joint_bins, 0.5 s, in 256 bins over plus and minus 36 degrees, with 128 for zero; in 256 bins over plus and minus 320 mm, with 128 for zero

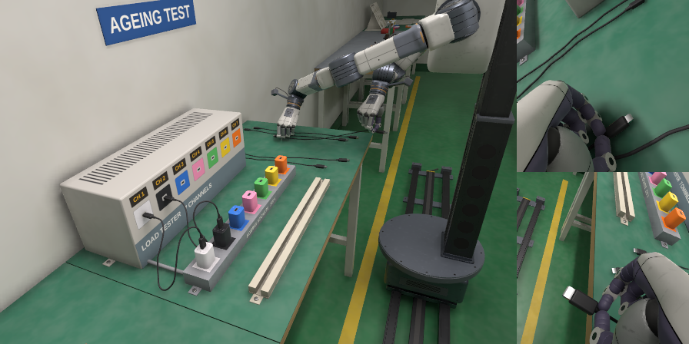R joints 38 -1 -82 105 31 -71 25, 271 221 78, -11 4 -99, 33 94 0, 0, tips 17 37 107, 19 52 109, 7 45 62, -10 44 55, -22 42 51. L joints 66 12 -96 49 47 -89 141, 648 205 -6, 12 0 -99, 1 -100 0, 0, tips 18 -40 104, 19 -55 106, 7 -43 65, -10 -41 58, -21 -40 53. Torso joints 755. Base. Camera 103 1477 608, 41 -77 -49, -90 -43 -7

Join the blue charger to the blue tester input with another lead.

151 141 135 160 133 104 119 0 128 128 128 128 128 128 128 128 128 128 128 128 128 128 128 143 140 127 156 137 111 133 0 128 129 130 128 127 129 128 128 127 128 128 127 128 128 128 128 128 128 128
